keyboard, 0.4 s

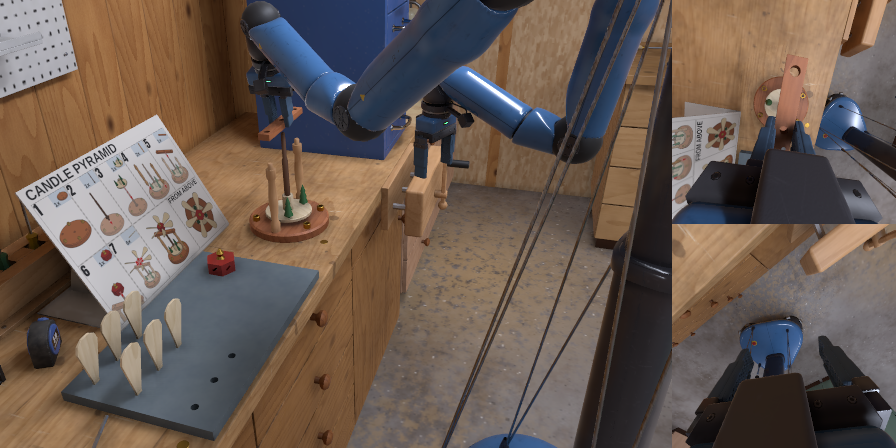R 211 561 1288, 0 100 0, 68 0 74, 94. L -133 430 1262, 8 97 24, 95 0 -32, 25. Base. Camera 692, -1 48 88, 100 3 0

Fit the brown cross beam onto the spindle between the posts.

L> d2 f8 w1 x25
